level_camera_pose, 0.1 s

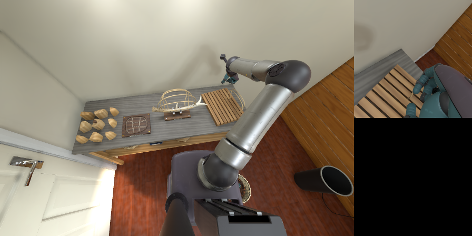R 358 631 667, -21 97 8, 86 14 50, 9, tips 18 30 106, 18 64 108, 6 43 74, -10 40 66, -21 39 59. Base. Head 0 60. Camera 865, 0 87 50, 100 0 0
R589658417479597508586514550009t500500500i500500500m500500500r500500500l500500500 B500500500 E500500

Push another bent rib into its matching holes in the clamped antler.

R604662416486597518593507537009l501500500
